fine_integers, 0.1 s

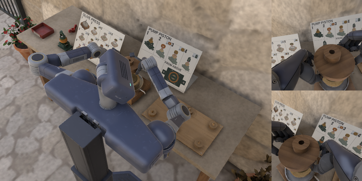R 508 246 195, -14 39 -91, 94 34 0, 27, tips 15 18 124, 15 76 125, 6 44 74, -10 40 66, -21 39 60. L 467 359 194, 14 -40 -91, -94 -34 0, 27, tips 15 -17 124, 15 -76 125, 6 -43 74, -10 -40 66, -22 -39 60. Base. Camera -357 -464 1315, 49 42 -76, 65 -76 0
50779,24619,19467,-15945,-22639,-3478,2692,1505,1774,12406,1495,7580,12490,630,4351,7417,-986,3998,6611,-2130,3914,5994,46687,35875,19393,23336,-16310,5159,2741,1503,-1723,12423,1482,-7599,12529,613,-4329,7442,-974,-4007,6625,-2156,-3907,5975,0,0,0

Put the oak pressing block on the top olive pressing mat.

50833,24568,19150,-15920,-22663,-3506,2463,1601,1901,12384,1573,7373,12475,628,4350,7480,-989,3999,6659,-2100,3914,6033,46706,35685,19126,23330,-16311,5164,2447,1731,-2015,12345,1560,-7472,12516,610,-4343,7474,-981,-3994,6644,-2057,-3908,5916,-8,3,0
